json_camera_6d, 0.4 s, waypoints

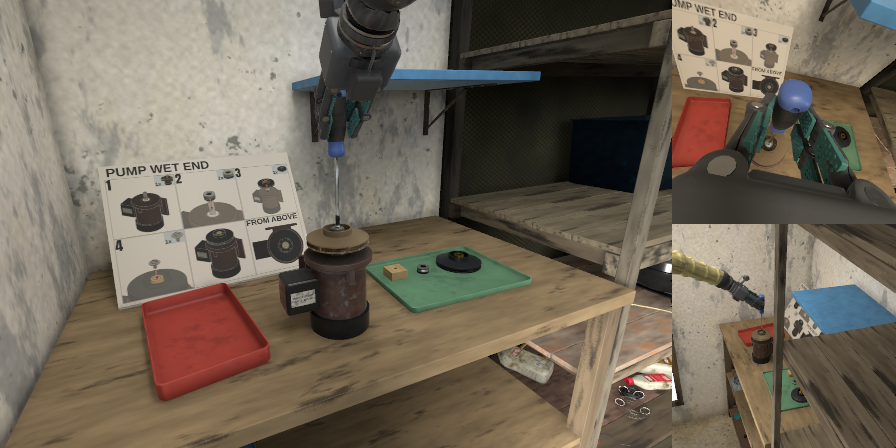R 3 -157 534, -20 37 91, 96 -11 25, 32. Camera 365, -3 -95 -30
{"arm": {"position": [0.003, -0.157, 0.534], "rotation": [-0.189, -0.925, 0.330, 0.961, -0.106, 0.254], "gripper": 0.032}}

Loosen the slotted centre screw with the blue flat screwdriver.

{"arm": {"position": [0.000, -0.154, 0.534], "rotation": [-0.135, -0.929, 0.345, 0.983, -0.082, 0.166], "gripper": 0.000}}
